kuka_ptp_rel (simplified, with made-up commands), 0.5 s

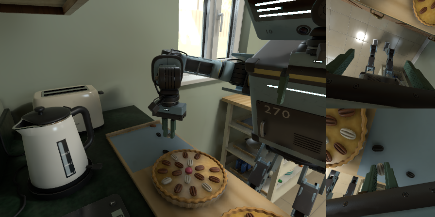R joints 132 50 -104 105 100 -87 26, 492 -260 77, -1 -1 -100, 46 -89 1, 17. L joints 146 28 -81 115 -56 98 -88, 339 82 250, 0 0 -100, 0 -100 0, 110. Torso joints 420. Base. Camera 875 185 413, -58 -73 -37, -78 63 -1

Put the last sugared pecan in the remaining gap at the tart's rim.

R: PTP_REL {A1 -0.41, A2 -15.31, A3 0.46, A4 -0.55, A5 1.72, A6 3.73, A7 34.33}
R: GRIP(0.0)
L: PTP_REL {A1 0.08, A2 -0.04, A3 0.04, A4 -0.03, A5 0.05, A6 0.03, A7 0.04}
